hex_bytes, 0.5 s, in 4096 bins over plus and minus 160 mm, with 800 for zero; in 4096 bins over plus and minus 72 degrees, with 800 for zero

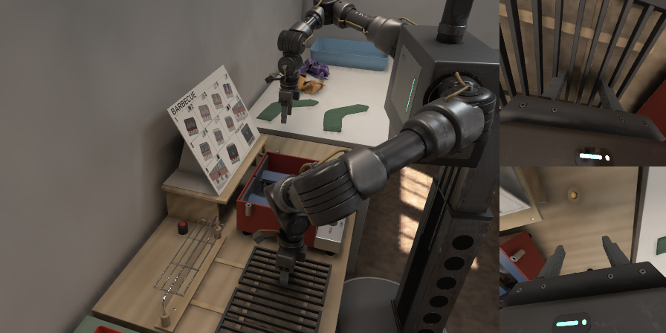R 155 667 1428, 0 100 0, 32 0 95, 70. L 117 844 773, 0 100 0, 32 0 95, 60. Base. Camera 859, 1 53 85, 100 -2 0

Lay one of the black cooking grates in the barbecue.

8008008008008008005C08018017BE800800800A19800800800
